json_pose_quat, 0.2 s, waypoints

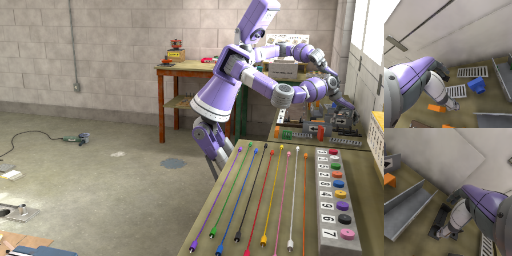R 621 -117 940, 0 0 -100, 100 7 0, 83, tips 15 -2 125, 24 95 126, 7 96 125, -10 40 66. L 561 278 1032, 0 0 -100, -88 -48 0, 83, tips 15 2 124, 24 -95 125, 6 -96 125, -10 -40 66. Base. Camera 398 -2095 1499, -27 91 -31, 96 29 0
{"right": {"position": [0.621, -0.117, 0.940], "rotation": [0.002, -0.681, -0.732, 0.001], "gripper": 0.083, "thumb": [0.015, -0.002, 0.125], "index": [0.024, 0.095, 0.126], "middle": [0.007, 0.096, 0.125], "ring": [-0.010, 0.040, 0.066]}, "left": {"position": [0.561, 0.278, 1.032], "rotation": [0.001, 0.859, -0.511, 0.000], "gripper": 0.083, "thumb": [0.015, 0.002, 0.124], "index": [0.024, -0.095, 0.125], "middle": [0.006, -0.096, 0.125], "ring": [-0.010, -0.040, 0.066]}, "base": [0.000, 0.000, 0.000]}

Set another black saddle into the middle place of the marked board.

{"right": {"position": [0.621, -0.117, 0.928], "rotation": [0.002, -0.681, -0.732, 0.000], "gripper": 0.076, "thumb": [0.015, 0.002, 0.125], "index": [0.024, 0.091, 0.126], "middle": [0.007, 0.090, 0.125]}, "left": {"position": [0.561, 0.278, 1.033], "index": [0.024, -0.096, 0.125], "middle": [0.006, -0.095, 0.125]}}
